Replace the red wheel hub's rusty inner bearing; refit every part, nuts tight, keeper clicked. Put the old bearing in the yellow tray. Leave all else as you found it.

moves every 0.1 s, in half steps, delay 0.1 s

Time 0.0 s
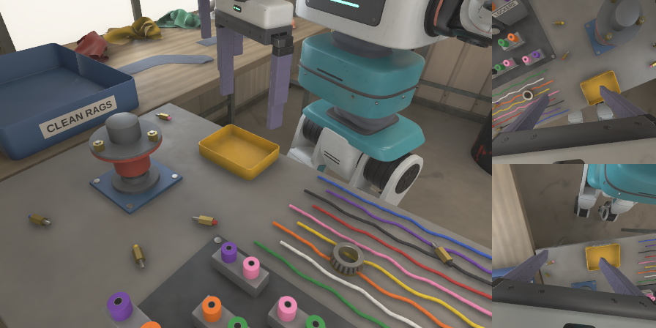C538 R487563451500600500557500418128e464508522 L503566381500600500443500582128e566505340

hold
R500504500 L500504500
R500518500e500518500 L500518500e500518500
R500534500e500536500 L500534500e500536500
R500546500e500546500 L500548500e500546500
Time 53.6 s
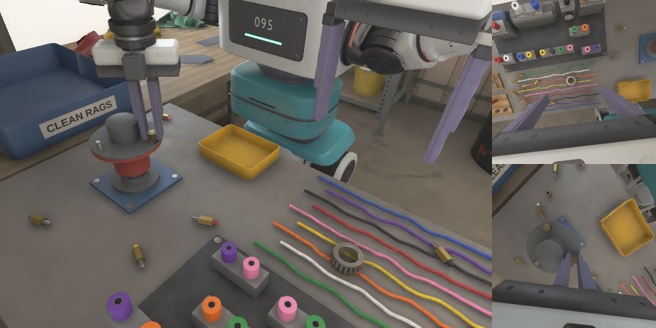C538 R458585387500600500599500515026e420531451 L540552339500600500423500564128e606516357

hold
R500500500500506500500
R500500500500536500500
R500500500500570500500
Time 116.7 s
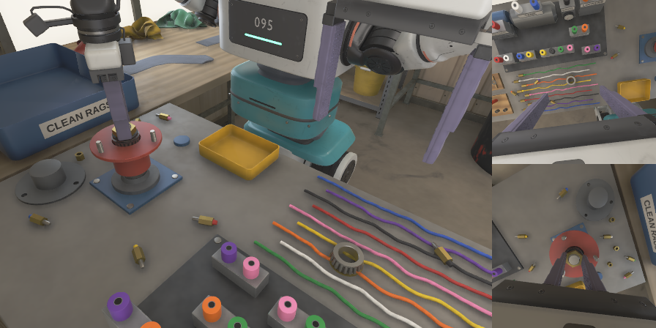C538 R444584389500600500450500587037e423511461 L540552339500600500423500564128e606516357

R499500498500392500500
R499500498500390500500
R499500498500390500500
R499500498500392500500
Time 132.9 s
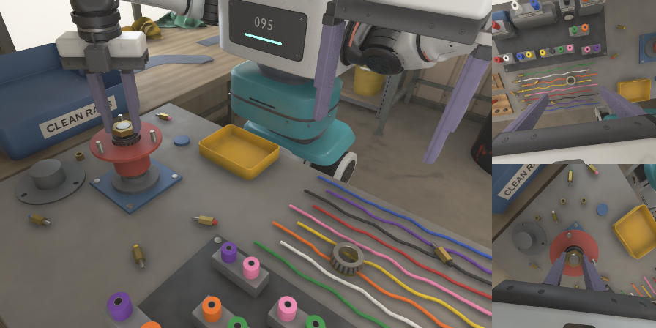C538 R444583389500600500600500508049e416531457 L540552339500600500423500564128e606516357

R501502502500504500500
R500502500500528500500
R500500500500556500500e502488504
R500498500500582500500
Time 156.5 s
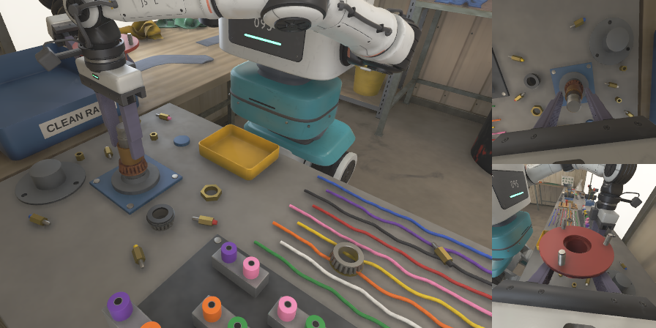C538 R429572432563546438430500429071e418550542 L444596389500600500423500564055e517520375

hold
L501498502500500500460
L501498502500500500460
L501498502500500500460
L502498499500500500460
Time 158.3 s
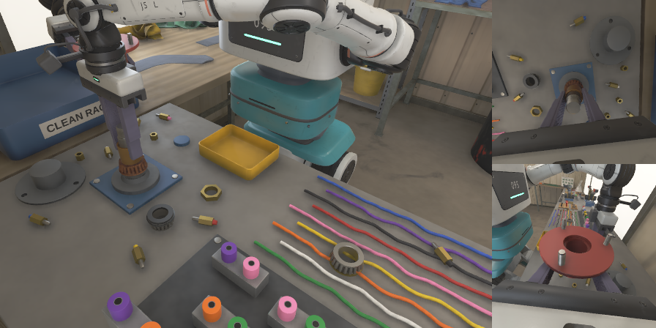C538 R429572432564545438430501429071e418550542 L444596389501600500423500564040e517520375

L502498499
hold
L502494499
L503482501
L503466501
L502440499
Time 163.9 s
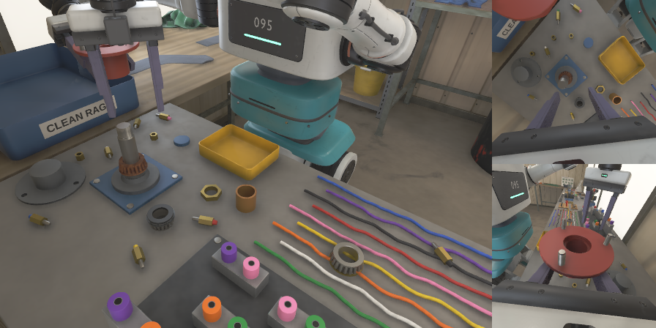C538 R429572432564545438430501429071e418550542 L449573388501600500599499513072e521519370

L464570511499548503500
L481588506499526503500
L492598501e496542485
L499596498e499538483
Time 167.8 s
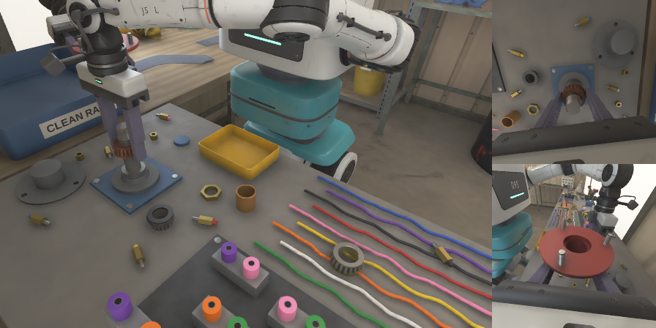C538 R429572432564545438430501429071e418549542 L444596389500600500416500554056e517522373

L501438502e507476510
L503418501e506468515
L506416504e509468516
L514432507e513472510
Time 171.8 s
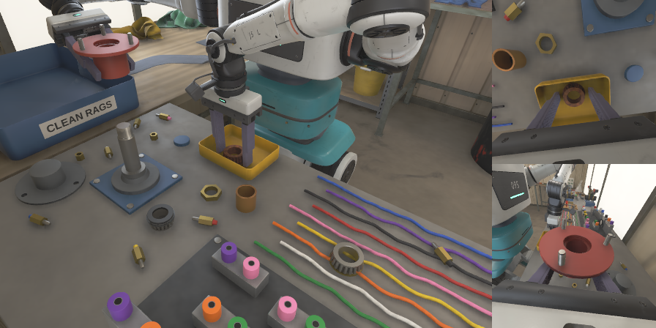C538 R429572432564545438430501429071e418550542 L496613410504600505422500563071e541515357

L503448501
L506436498500500500503
L513446486
L524464470
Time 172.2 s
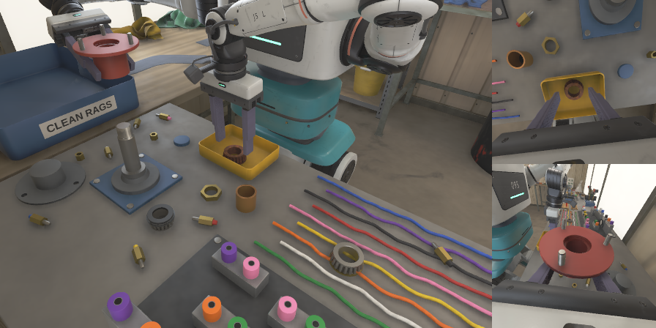C538 R429572432564545438430501429071e418550542 L497603409504600505422500563071e547511357

L539482448499500503500e569498479
L552494430e589506475
L562500421498500501500
L563502418
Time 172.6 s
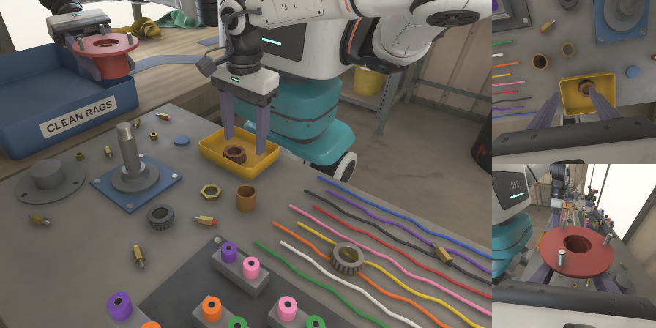C538 R429572432564545438430501429071e418549542 L505599397503600505422499562074e566513351

L562502417496500500500
L561500415
L562500417496500502500e604532503
L564500416
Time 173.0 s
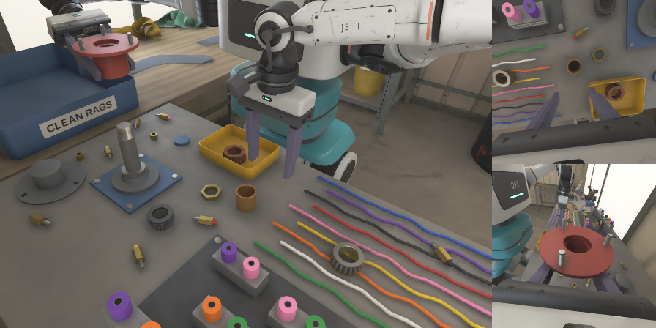C538 R429572432564545438430501429071e418549542 L520600376501600503422499563074e589520349

L561500415496500500500
L561500415496500500500
L563500414
L563500414496500500500
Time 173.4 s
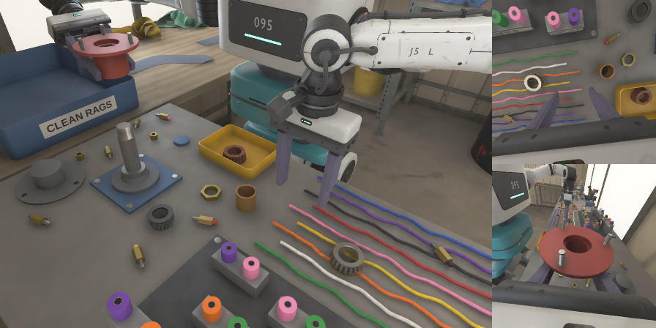C538 R429572432564545438430501429071e418550542 L531600360500600502422499563074e608531352

L560500417496500500500
L554502424e542524521
L540514441497500499500
L526528460
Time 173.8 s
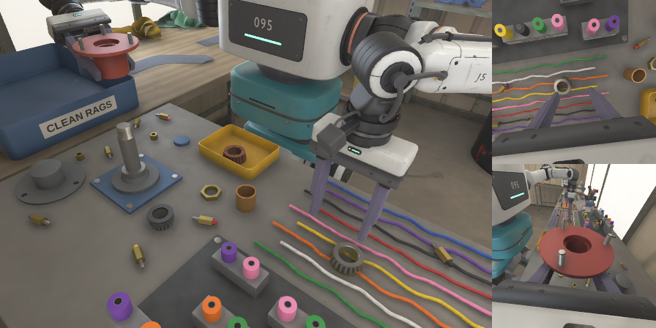C538 R429572432564545438430501429071e418550542 L543600343500600501422499563074e618537356

L514534481
L506530493498500501500
L502518499
hold
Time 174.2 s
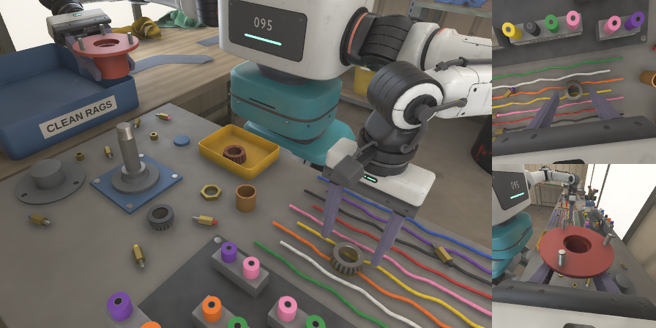C538 R429572432564545438430501429071e418550542 L545607339500600500422499563074e619540357

hold
hold
hold
L503508501
L503516501
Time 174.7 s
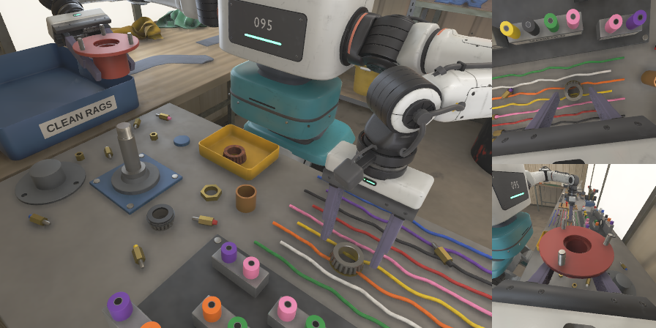C538 R429572432564545438430501429071e418550542 L545608339500600500422500563074e619540357

L503524501499500498500
L503526501
L503524501
L503520501
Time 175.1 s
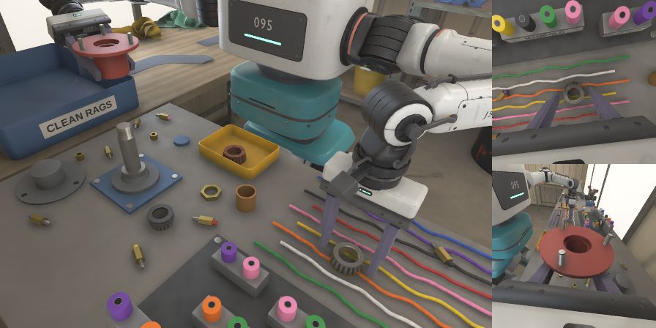C538 R429572432564545438430501429071e418550542 L546613339501600500422501563074e619541356

hold
hold
hold
L500500500500500500460
L500500500500500500460
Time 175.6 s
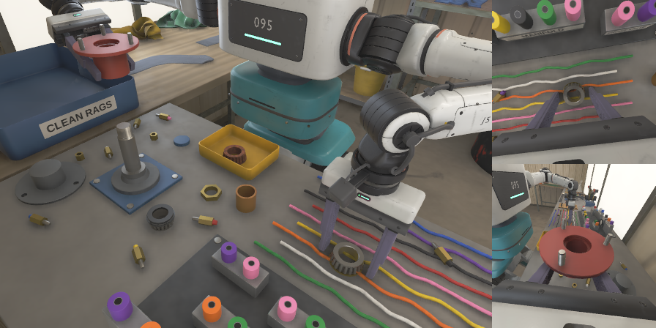C538 R429572432564545438430501429071e418550542 L546614339501600500422501563074e619541356

L502500499500500500460
hold
L503500501501500502460
L501500502501500502490
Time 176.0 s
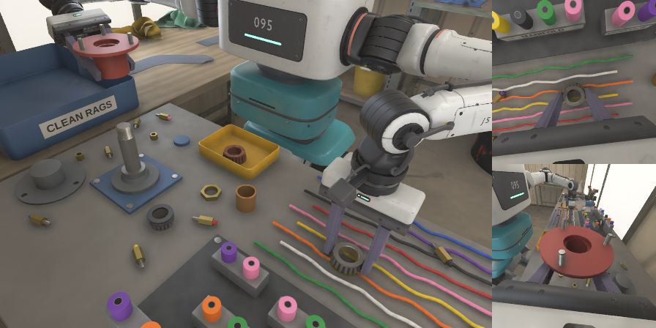C538 R429572432564545438430501429071e418550542 L546614339500600500422500563055e619541356

L501500502500500500490
L501500502500500500490
hold
hold
hold
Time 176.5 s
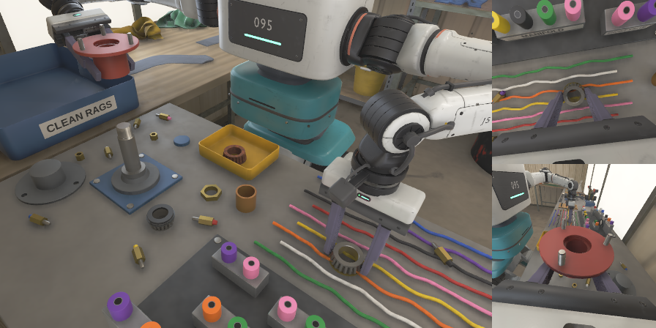C538 R429572432564545438430501429071e418550542 L546614339500600500422501563055e619541356

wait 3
L500502500
hold
hold
L500488500
L500472500
L496452502
L490440507
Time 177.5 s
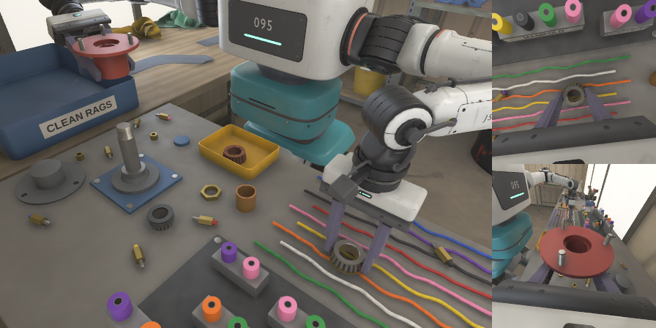C538 R429572432564545438430501429071e418550542 L546611340500600500422500563055e619541356

L468446516
L444458526
L424466535
L412468542e420444471
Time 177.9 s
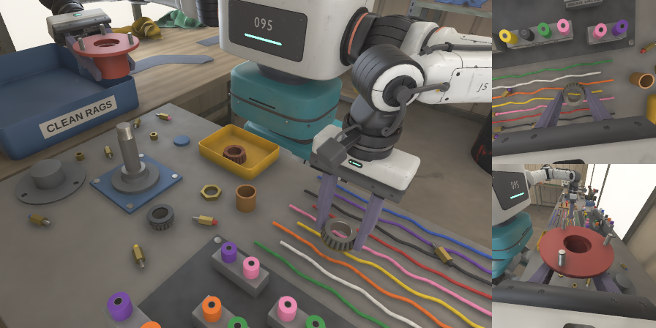C538 R429572432564545438430501429071e418550542 L537600344500600500422500563055e609533352

L408470544e412444477
L410470543e408450483
L407468542e408456488
L407468542e406460495
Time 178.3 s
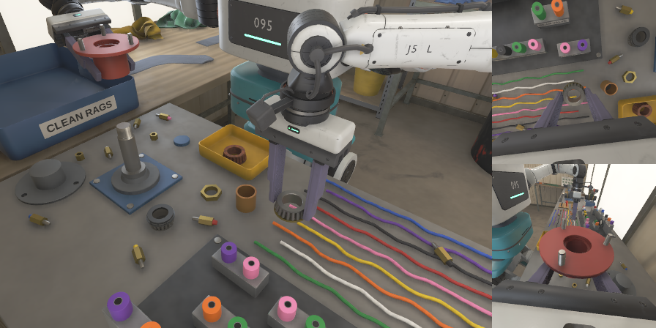C538 R429572432564545438430501429071e418549542 L517594354501600500422501563055e588521348

L410470543e407466501
L410470543e405470508
L408468544e406472514
L410468543e407476521
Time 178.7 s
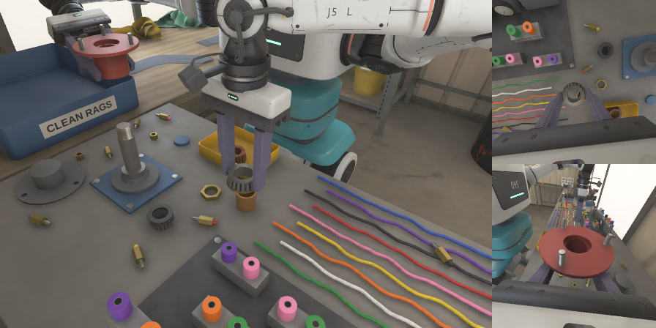C538 R429572432564546438430501429071e418550542 L496587364501600500422501563055e567514350

L410468543e409478526
L410468543e409484531
L410468543e409488537
L409470541e412492542
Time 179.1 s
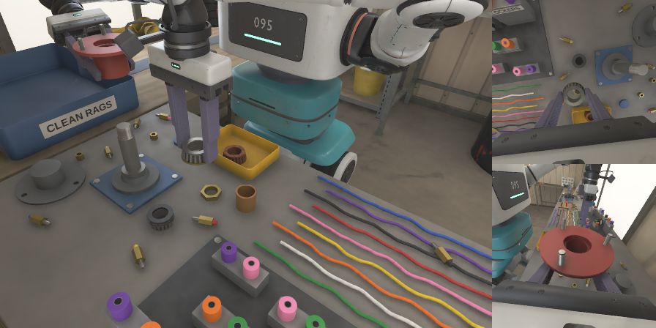C538 R429572432564546438430501429071e418550542 L476581373501600500422501563055e547511357

L410470543e413494551
L410468543
L413468542
L420474537
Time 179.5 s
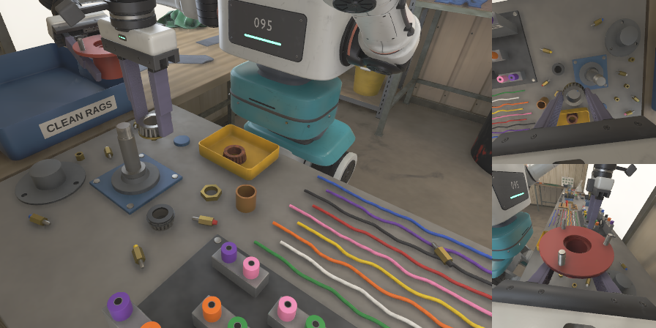C538 R429572432564545438430501429071e418550542 L456574383501600500422500563055e527511370

L438492527
L458508518
L480522509
L494526502e497504499
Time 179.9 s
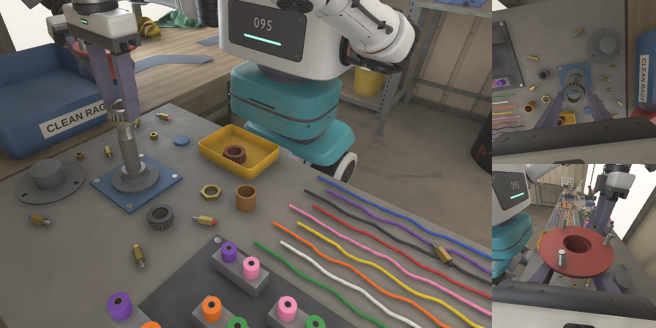C538 R429572432564545438430501429071e418550542 L444575389500600500422500563055e518515378

L502516499
hold
hold
hold
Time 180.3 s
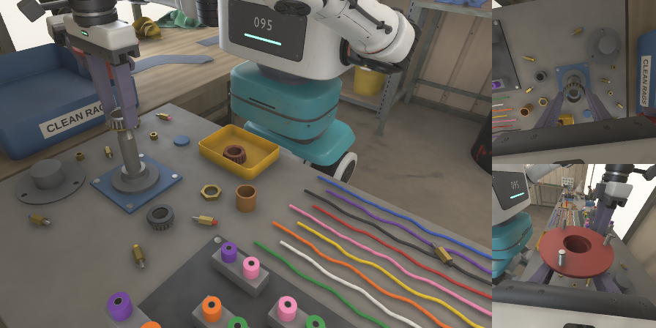C538 R429572432564545438430501429071e418549542 L444577389500600500422500563055e518515377

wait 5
L503510501
L503522501
L502532499
L502536499
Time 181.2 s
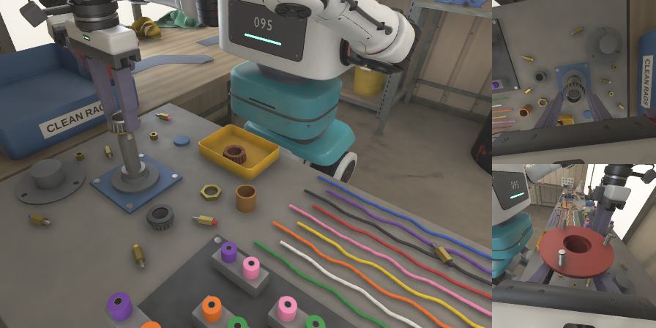C538 R429572432564545438430501429071e418549542 L444581389500600500422500563055e518516376

L503546501
L503552501
L503556501
L500554500e494518496
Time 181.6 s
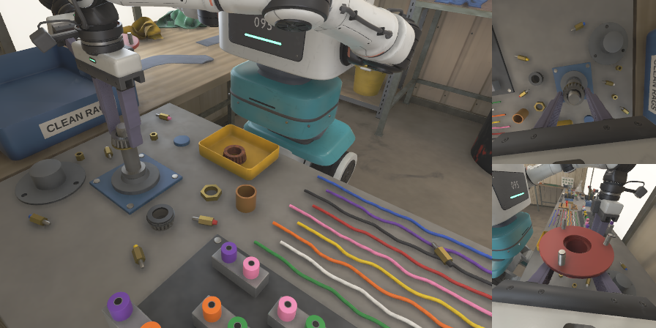C538 R429572432564545438430501429071e418549542 L444591389500600500422500563055e518521373

L502544499
L502532499
L503526501
L503524501
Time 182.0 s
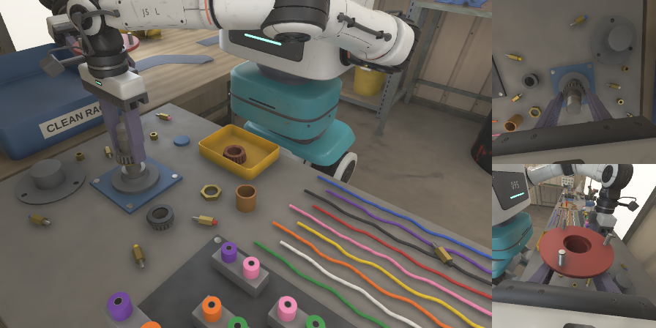C538 R429572432564545438430501429071e418550542 L444599389500600500422500563055e517523372

L503524501
L502524499
L502524499
L502522499
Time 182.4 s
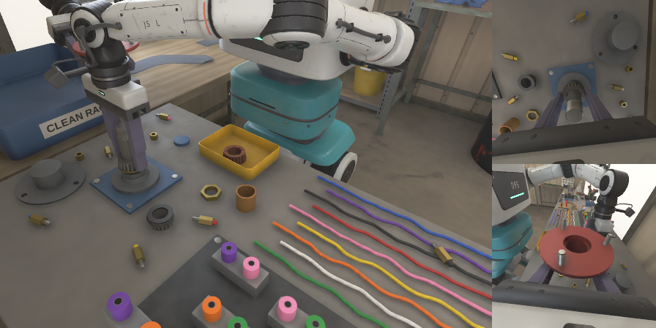C538 R429572432564545438430501429071e418550542 L444604389500600500422500563055e517526372

L503516501
hold
hold
L502504499
L502500499500500500515
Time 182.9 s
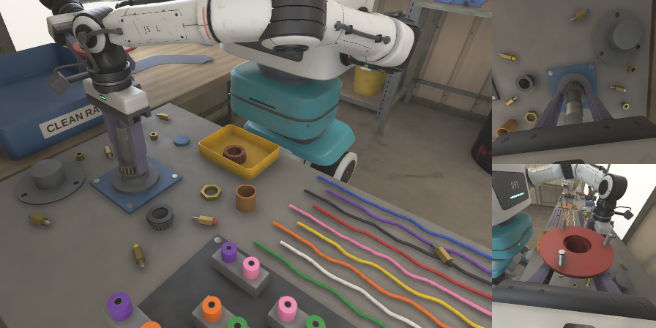C538 R429572432564545438430501429071e418550542 L444604389500600500422500563055e516526372

hold
L503498501
hold
hold
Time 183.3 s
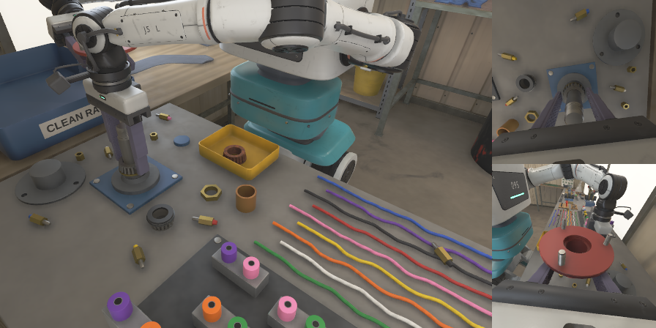C538 R429572432564545438430501429071e418550542 L444604389500600500422500563070e517526372

hold
L500496500
L500484500
L501466502
L503438501e505470511
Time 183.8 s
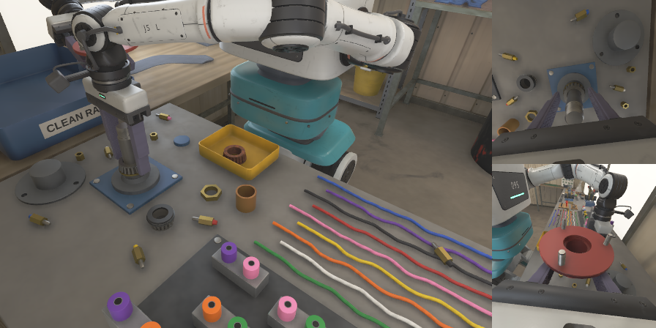C538 R429572432564545438430501429071e418550542 L444601389500600500422500563070e517524372

L502414499e507460517
L501404502e504460520
L503406501e504464520
L513428499e511470510
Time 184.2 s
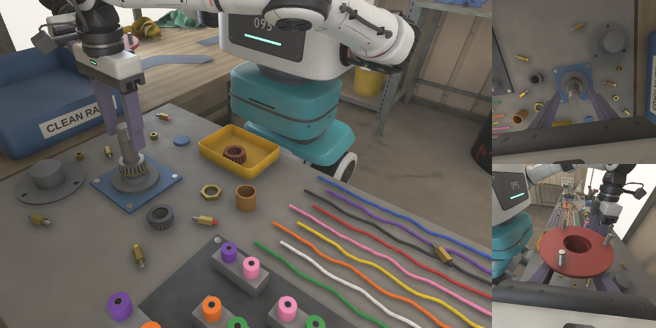C538 R429572432564545438430501429071e418549542 L444581389500600500422500563070e518516376

L527454493500500500488
L551486487
L572510480
L589524475
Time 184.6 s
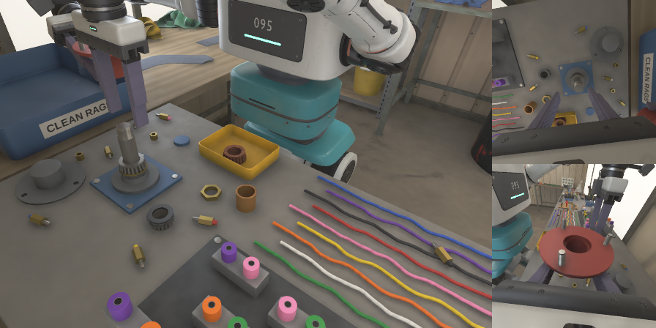C538 R429572432564545438430501429071e418550542 L452576387500600499422500563070e528511369

L600528474e587490443
L604528473e590492450
L604528473e590498457
L602530474
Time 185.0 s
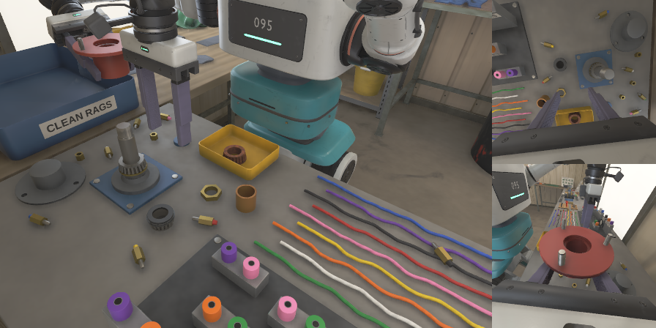C538 R429572432564545438430501429071e418550542 L473582380499600499422500563058e548510357

L603530475
L600530474
L594534477e585518479
L573548482e559522485
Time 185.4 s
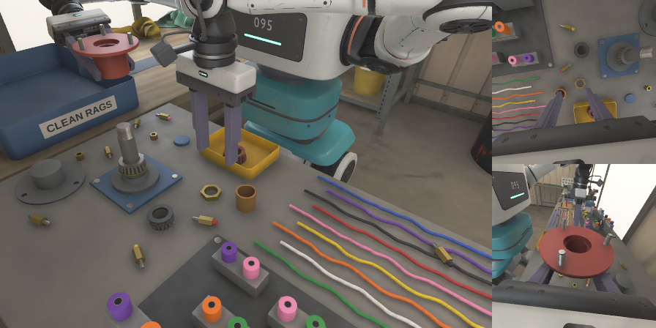C538 R429572432564545438430501429071e418549542 L497590374499600500422500563058e568514350

L547560488e534526488
L524556494e511520491
L508540499e497514493
L501520502
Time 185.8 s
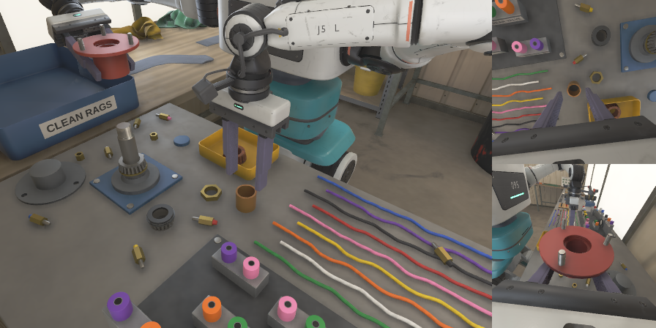C538 R429572432564545438430501429071e418549542 L503601372500600500422500563058e573518348

L500506500
hold
hold
hold
L503508503
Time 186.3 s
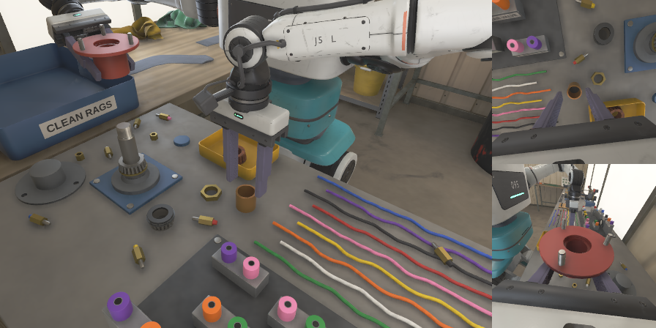C538 R429572432564545438430501429071e418549542 L503603372500600500422500563058e572519348

L502520504
L502530504502500499500
L501532502
L502528499
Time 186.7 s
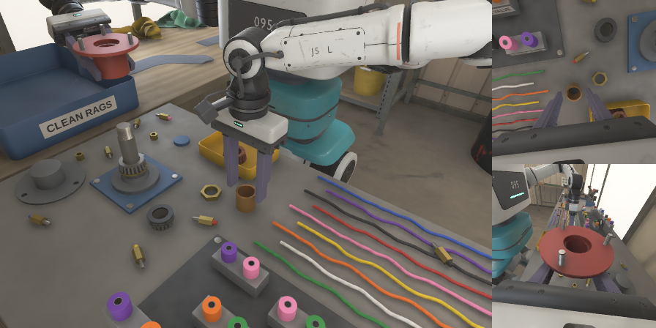C538 R429572432564545438430501429071e418549542 L503608372501600501422500563058e571521347

L502522499
L501512502
hold
hold
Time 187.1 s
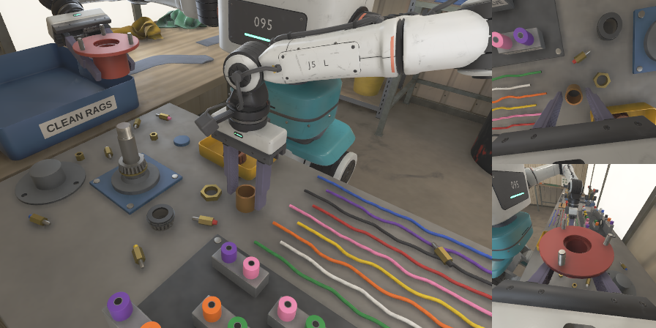C538 R429572432564545438430501429071e418549542 L503611372501600500422500563058e570523346

L502498499500500500460
L502498499500500500460
L502500499498500501460
hold
L501500502500500500460
L501498502500500500490
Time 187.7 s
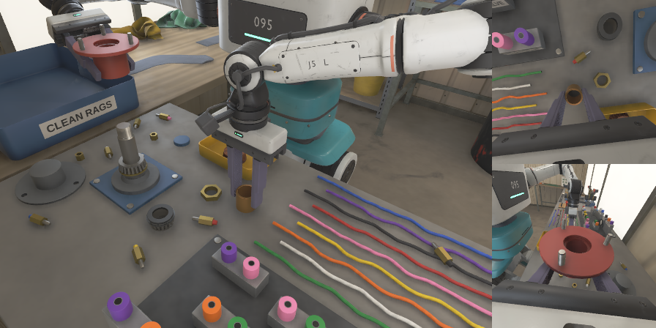C538 R429572432564545438430501429071e418549542 L503611372500600500422500563040e570523346

L501498502500500500490
L502498499500500500490
hold
hold
hold
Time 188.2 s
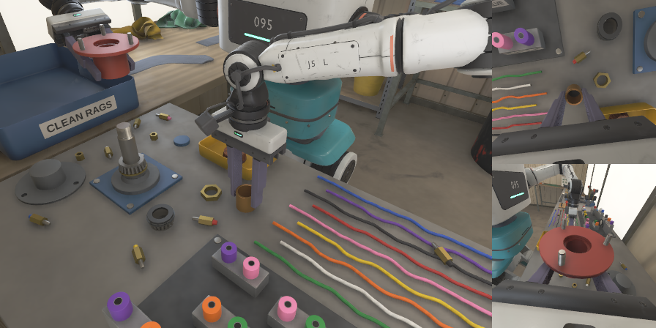C538 R429572432564545438430501429071e418549542 L503611372501600500422500563040e570523346

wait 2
L501486502
L500472500
L496452502
L489438505e501470513
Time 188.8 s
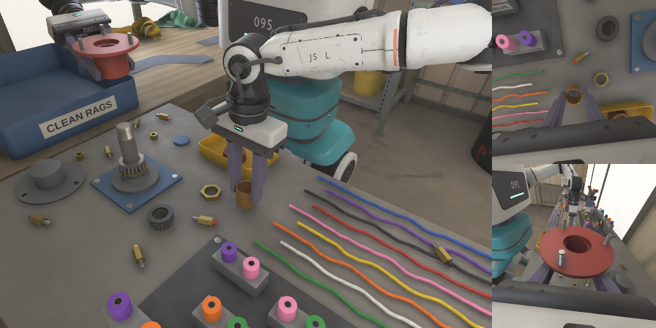C538 R429572432564545438430501429071e418549542 L502604372500600500422500563040e571521347

L467438510e474468516
L442446516e448472516
L424450520e428474520
L416450523e422478525
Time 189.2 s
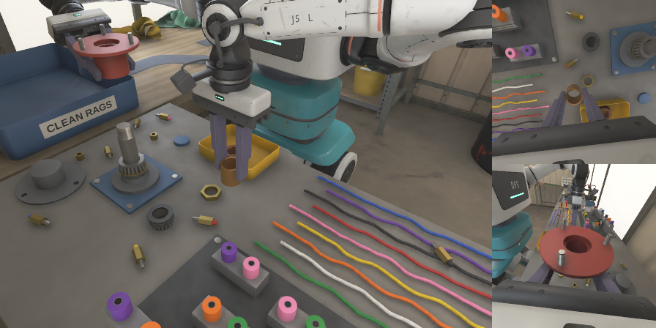C538 R429572432564545438430501429071e418549542 L489592376501600500422501563040e561514351

L413450525e421480530
L413450525e422484536
L412450523e423486540
L412450523e423490544
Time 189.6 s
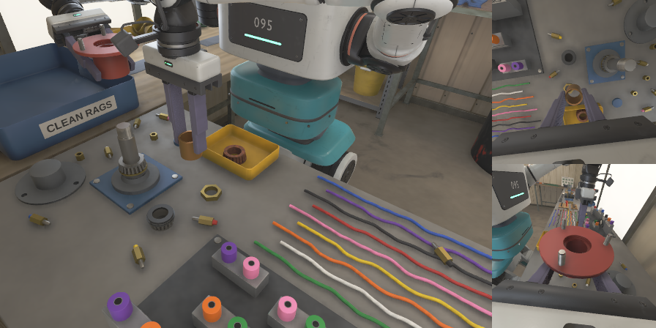C538 R429572432564546438430501429071e418550542 L472583381501600500422501563040e543511359

L413450525e424494550
L413452525501502502500e424498557
L418454522
L427460518499500503500
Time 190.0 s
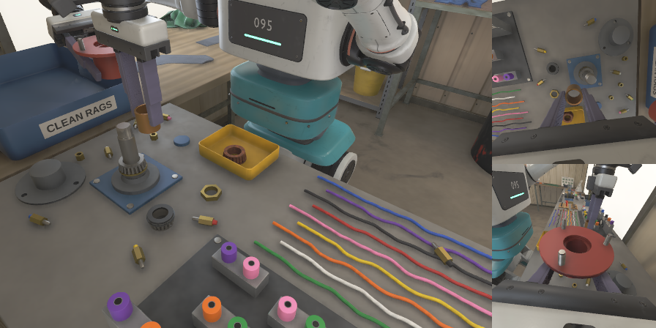C538 R429572432564545438430501429071e418550542 L453572387501600501423501564040e526510372

L445480513
L463502510
L482520503
L494526501
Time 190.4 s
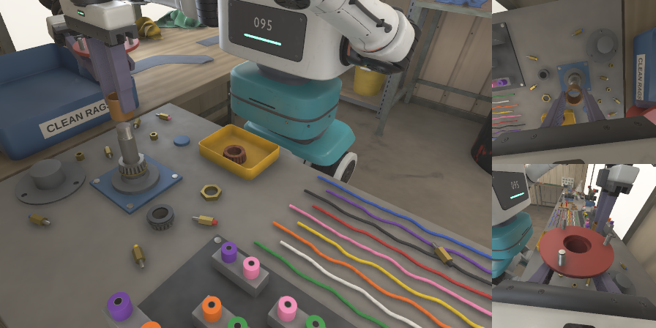C538 R429572432564545438430501429071e418550542 L444572389501600500423500563040e518513379

L500516500
hold
hold
L502498499
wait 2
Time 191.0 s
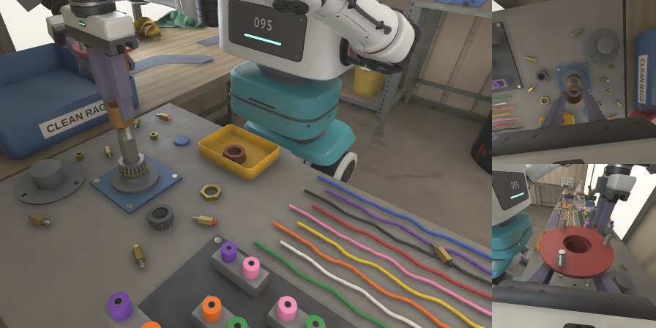C538 R429572432564545438430501429071e418550542 L444574389500600500423500563040e518514378

hold
L501510502
L501524502
L502532499
L502536499e503506492
